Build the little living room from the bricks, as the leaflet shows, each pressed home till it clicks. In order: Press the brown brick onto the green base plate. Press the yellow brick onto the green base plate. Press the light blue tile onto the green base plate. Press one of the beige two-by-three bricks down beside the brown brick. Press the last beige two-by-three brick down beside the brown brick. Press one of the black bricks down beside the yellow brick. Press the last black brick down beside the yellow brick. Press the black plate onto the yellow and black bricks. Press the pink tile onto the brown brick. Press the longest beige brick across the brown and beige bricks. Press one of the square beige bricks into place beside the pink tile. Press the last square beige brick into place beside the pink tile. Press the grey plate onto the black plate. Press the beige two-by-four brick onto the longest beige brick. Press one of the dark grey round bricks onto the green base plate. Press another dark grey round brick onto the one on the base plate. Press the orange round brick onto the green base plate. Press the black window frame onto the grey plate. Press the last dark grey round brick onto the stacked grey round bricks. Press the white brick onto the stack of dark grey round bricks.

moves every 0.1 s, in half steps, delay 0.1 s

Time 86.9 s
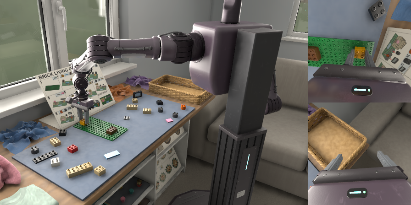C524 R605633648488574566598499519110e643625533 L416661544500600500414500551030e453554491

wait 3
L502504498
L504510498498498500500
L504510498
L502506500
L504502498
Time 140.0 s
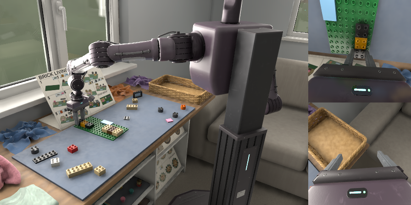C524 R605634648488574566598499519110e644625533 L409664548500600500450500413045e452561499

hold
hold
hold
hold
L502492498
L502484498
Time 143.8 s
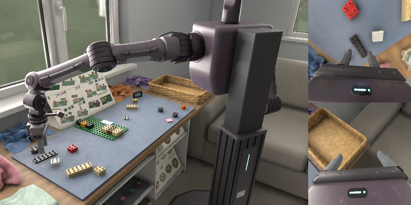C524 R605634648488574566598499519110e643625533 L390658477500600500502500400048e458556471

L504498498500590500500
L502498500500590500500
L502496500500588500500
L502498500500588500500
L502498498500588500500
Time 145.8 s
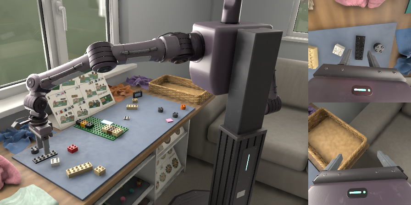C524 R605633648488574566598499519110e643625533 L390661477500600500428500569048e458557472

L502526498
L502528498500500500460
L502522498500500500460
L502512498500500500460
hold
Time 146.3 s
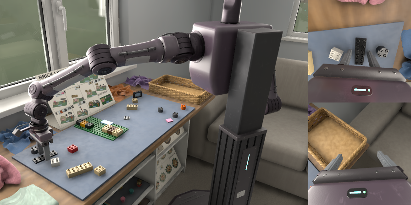C524 R605633648488574566598499519110e643625533 L390667477500600500428500570042e457560475

L504498498500500500460
L504496498500500502469
hold
L502498500500500500500
hold
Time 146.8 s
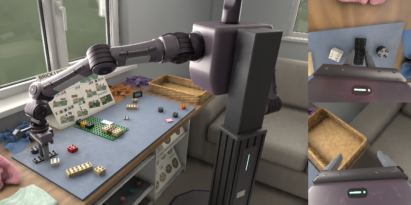C524 R605633648488574566598499519110e643625533 L390667476500600500428500570031e457560475

hold
hold
hold
L506490505500496500500
L511480515500488500500
L518466540500468500500
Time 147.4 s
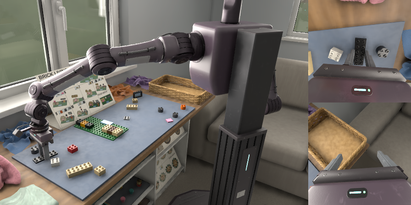C524 R605633648488574566598499519110e643625533 L390666477500600500427500568031e457558474

L530454565500448500500
L540450590500430500500
L546454607500418500500
L547468615500412500500
L547482615500408498500
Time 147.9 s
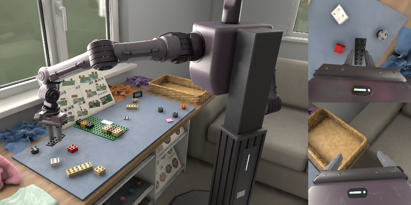C524 R605634648488574566598499519110e643625533 L399655500499600500401499514031e459554469

L547492615500408498500
L549496615500410500500
L548498611500412500500
L544500605502416500500
L536508586502432500500
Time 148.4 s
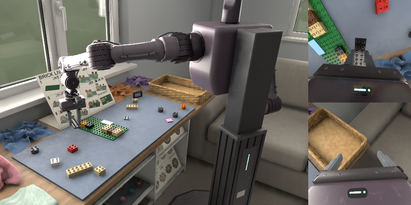C524 R605634648488574566598499519110e644625533 L412653532500600500424500435031e455559480

L528514563500450500500
L517514538502468500500e493508529
L509514515502484500500
L506508505
L504504500
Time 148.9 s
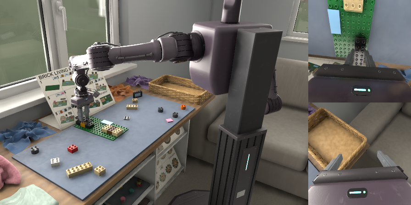C524 R605634648488574566598499519110e644624533 L417657544500600500451500413031e454561486

hold
hold
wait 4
L502504498498500502500
L502508498498502502500
L502508498
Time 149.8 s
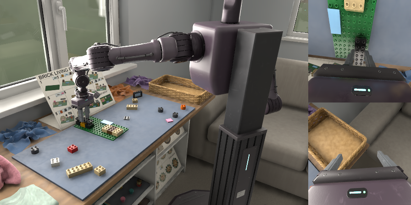C524 R605633648488574566598499519110e644624533 L417659544500600500450499413031e454562487

L502506498
L500504500
L498500502
L500500498
L503500494
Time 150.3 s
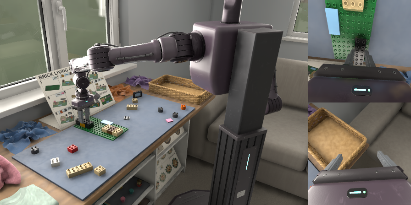C524 R605633648488574566598499519110e644624533 L416660544499600500450499414031e454562488

L507500495
L508500497
L506500501
L504500504
L502502502
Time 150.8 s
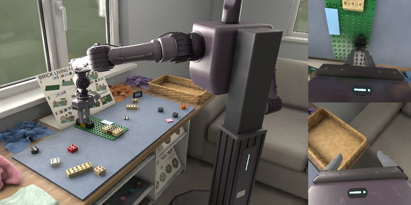C524 R605633648488574566598499519110e644624533 L417660544499600500450499414031e454562487

L500504500
L500510498
L500516498
hold
hold
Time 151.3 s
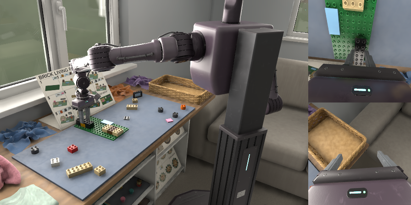C524 R606633648487574566598499519110e644624533 L417660544499600500450499413031e454562488

hold
L502506498500500500514
L502498498500500500508
hold
hold
L504494498
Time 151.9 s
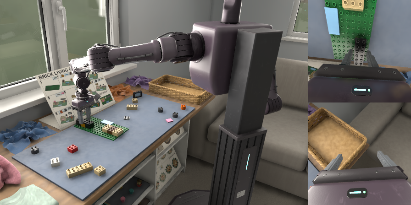C524 R605633648488574566598499519110e644625533 L417661544500600500450499413045e454562487

hold
hold
hold
L502490500
L502482500
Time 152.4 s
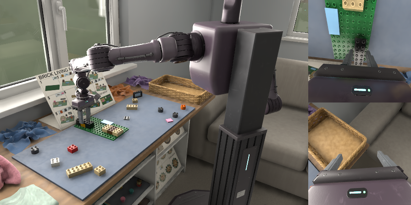C524 R605633648488574566598499519110e644624533 L417659544499600500450499413039e454562487

L502482500
L500490500
L500494500
hold
L502498500
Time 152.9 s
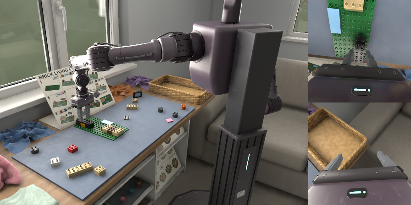C524 R605633648488574566598499519110e644624533 L416657545499600500450499413039e454561487

L502498500500500500473
hold
hold
hold
hold
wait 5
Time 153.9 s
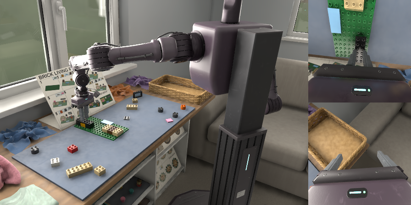C524 R605633648488574566598499519110e644624533 L416657545499600500450499413012e454561487

L502500498
L502502498
L502506498
L502512498
L502518498
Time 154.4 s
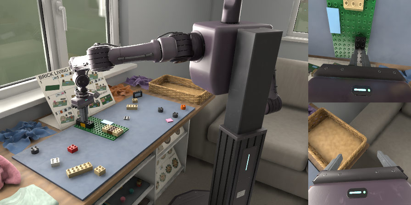C524 R605633648488574566598499519110e644624533 L416658544499600500450500413012e454562487

L502528498
L502538498
L502538498
L502532498
L502516498
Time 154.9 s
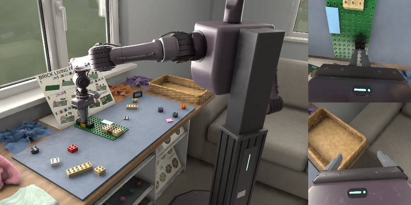C524 R606634648487574566598500519110e644624534 L416659544499600500450500413012e454562488

L502502498
L502498498
hold
L504498498
hold
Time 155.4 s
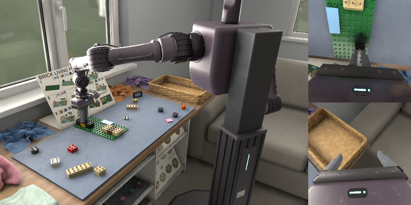C524 R605633648488574566598499519110e644625533 L416659545500600500450500413012e454562487

hold
hold
L504492500500502500500
L508484501500504500500
L522470504500512500500
L544460506500524500537
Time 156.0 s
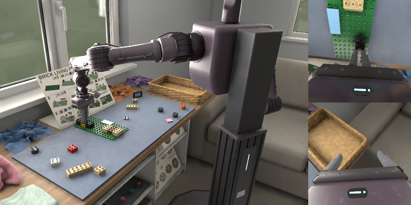C524 R605633648488574566598499519110e644624533 L417657545500600500448499415012e454561486

L577462513500542500500
L607470518500558500500
L623482522500568500500
L628492522500572498500
L632498523498574498500
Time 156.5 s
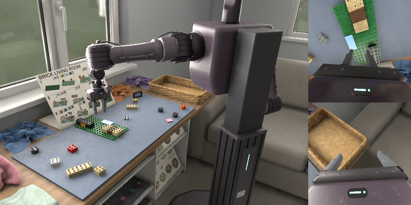C524 R605633648488574566598499519110e644624533 L443649550499600500413499450049e455558481

L632500523498574500500e493510531
L632500524500574500500e492512543
L632500524500574498500e491516553
L632500523500574498500e492518568
L632502523500574498500e495512592
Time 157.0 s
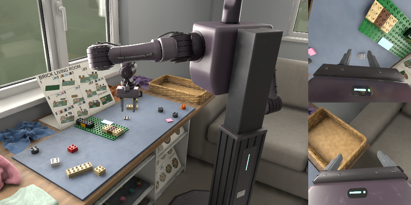C524 R605633648488574566598499519110e644624533 L479650556500600500402500519049e453562493

L632510524500574500500e499500616
L632518524500574500500e509486637
L627528522500572498500e528480647
L617534519500568500500e541484644
L595530515500554500500e547502615
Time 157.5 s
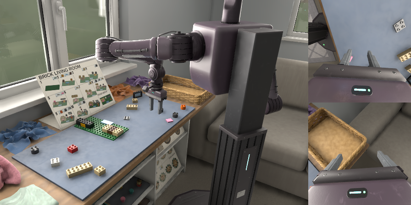C524 R605634648488574566598499519110e644624533 L514655563500600500438500578049e458560530

L573524511500540498500
L544514504500524498500
L520506500500510500500
L508502499500504500500
hold
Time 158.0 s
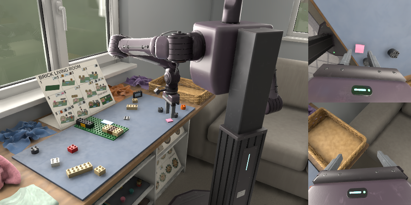C524 R606634648488574566598499519110e644624533 L528660565499600499461500592049e465562542

hold
hold
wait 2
L498500498
hold
L498500498
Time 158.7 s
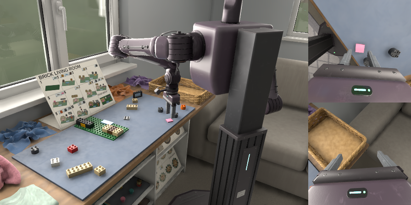C524 R606634648488574566598499519110e644624533 L527660565500600499461500592049e464562542

hold
hold
L500510498
L498520496
L498526496
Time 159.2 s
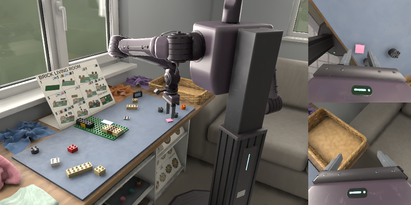C524 R606634648488574566598499519110e644624533 L527662565500600499461500592049e464564541

L498528498502502500460
L500522498502502500460
L502512498500500500460
L502504500
L500502498500500500460
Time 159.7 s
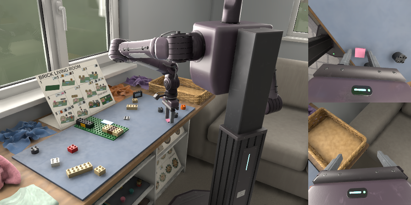C524 R606634648488574566598499519110e644624533 L527667565500600500462500592036e465567541

L500500498502500500469
hold
hold
hold
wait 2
L494492497500498500500
